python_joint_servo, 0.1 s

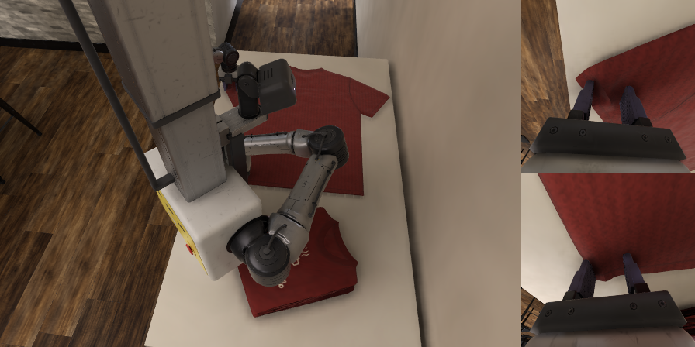R joints 94 -21 -109 109 88 -70 83, 207 183 815, 0 0 -100, 73 -69 0, 46. L joints 86 79 -102 80 92 -74 48, 457 619 815, 0 0 -100, 73 -69 0, 43. Torso joints 230. Base. Camera -145 -496 1905, 32 48 -82, 81 -58 -3
right.servo_j([1.648, -0.374, -1.900, 1.896, 1.528, -1.213, 1.451])
right.gripper.move(0.046)
left.servo_j([1.505, 1.374, -1.783, 1.404, 1.605, -1.296, 0.839])
left.gripper.move(0.043)
torso.move(0.230)
base.move(0.000, 0.000, 0.000)

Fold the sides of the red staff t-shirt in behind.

right.servo_j([1.645, -0.373, -1.906, 1.899, 1.523, -1.209, 1.454])
right.gripper.move(0.036)
left.servo_j([1.501, 1.375, -1.785, 1.407, 1.604, -1.289, 0.842])
left.gripper.move(0.037)
